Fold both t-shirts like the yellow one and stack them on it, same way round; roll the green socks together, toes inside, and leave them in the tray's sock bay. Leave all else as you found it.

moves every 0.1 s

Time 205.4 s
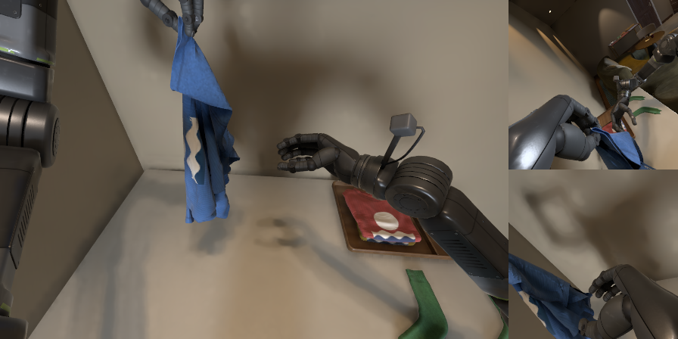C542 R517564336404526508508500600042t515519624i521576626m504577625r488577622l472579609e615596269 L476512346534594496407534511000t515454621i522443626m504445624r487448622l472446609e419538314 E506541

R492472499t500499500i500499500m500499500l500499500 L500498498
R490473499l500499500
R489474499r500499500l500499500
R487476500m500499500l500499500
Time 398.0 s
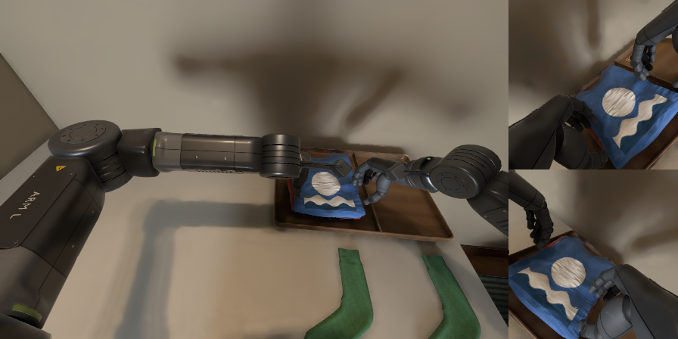C547 R576608337484599501486496599044t515517624i521576625m504577625r487576621l472578609e640580249 L534607340517599499466505406044t515483624i521424625m504423625r487423622l472421610e445558314 E506541

R518479498501499498500t500499500 L476479496504508501500r500499500
R520482498502499499500t500499500i500502500m500501500l500502500 L475483496504507501500r500499500l500498500
R522486497502499499500t500499500 L475486495503507501500i500499500r500499500
R523489495502500499500m500501500r500501500 L474488494503507501500t500501500i500499500m500499500
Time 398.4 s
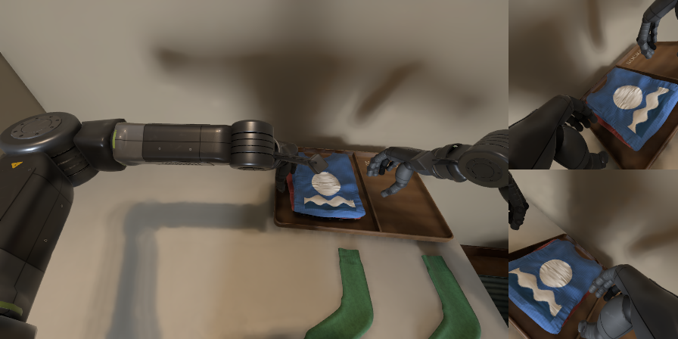C547 R583599337486599504485494599046t515516624i521578625m504578625r487578621l472580609e643575246 L523599339516599504457510410047t515484625i521422625m504422625r487422622l472419610e433554312 E506541

R524491494501500499500t500499500 L474490493503507500500
R524493493501500498500t500499500i500501500m500501500r500502500l500501500 L473492493502506501500i500499500r500499500l501499500e441495473
R524496493e500494506 L475495492502505501500e442495471
R524498493501499499500t500499500m500501500 L476497493501505501500i500499500m500499500
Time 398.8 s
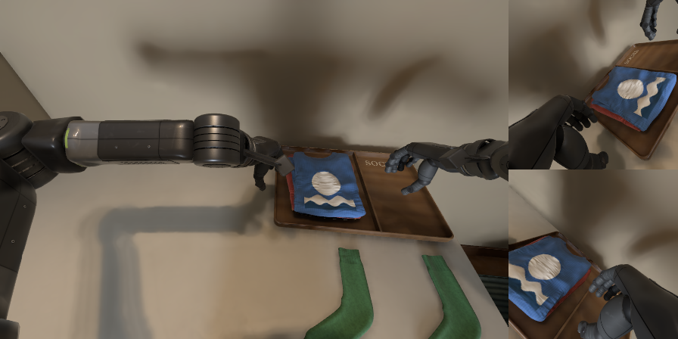C547 R592595335489599506486492599048t515515624i521578625m504579625r487579621l472581609e646570240 L512594336515599506449513415048t514485625i521421625m504422625r487421622l473418610e421551307 E506541

R523499493501499499500 L478499493501505501500
R519501494 L481500494501504501500
R512503496 L489501496
hold
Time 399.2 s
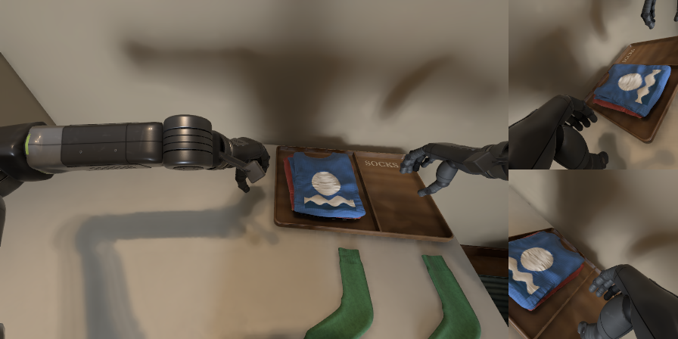C547 R599593334490599508485491598049t515515624i521579625m504579625r487580621l472581609e648566235 L504594334515599507445515418049t514485625i521421625m503421625r487421622l473418610e412551302 E506541

hold
R501504498
hold
B496500500
